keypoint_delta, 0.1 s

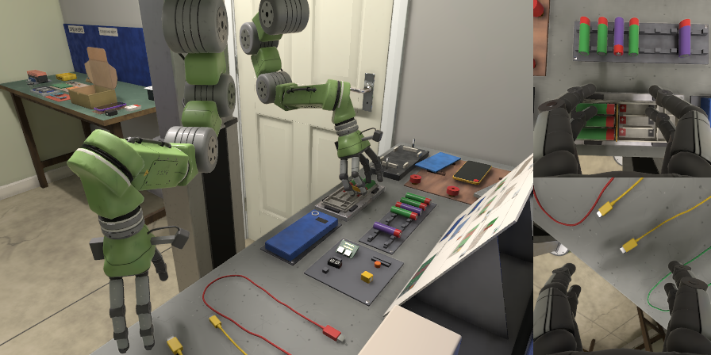R -212 454 474, 4 100 0, 10 0 -100, 126, tips 18 -74 147, 18 74 147, -18 74 147, -18 -74 147. L 255 480 933, 33 91 -26, -65 1 -76, 74, tips 18 45 146, 18 -45 147, -18 -46 146, -18 45 146. Base. Camera 537, -1 44 90, 100 3 0

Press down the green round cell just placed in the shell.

R501500500499500500499500500 L500507502495500497501502503t500500500i500500500m500502501r500500500
